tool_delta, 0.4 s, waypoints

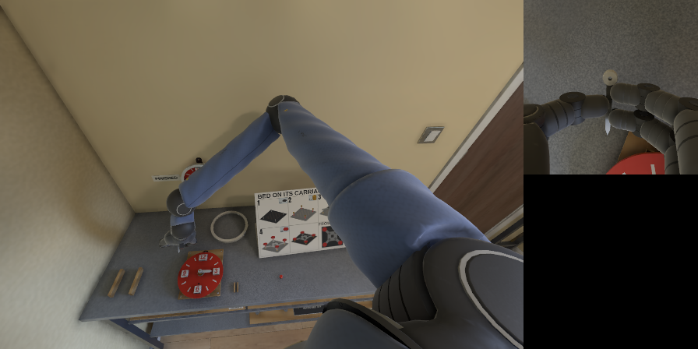R -367 768 461, -39 87 30, 88 27 38, 0, tips 0 -13 159, 15 9 161, -15 9 160. Base. Camera 838, 0 63 77, 100 0 0

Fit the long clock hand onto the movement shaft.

R481514479498499580500t500503498i500497498m500499499 B500500500
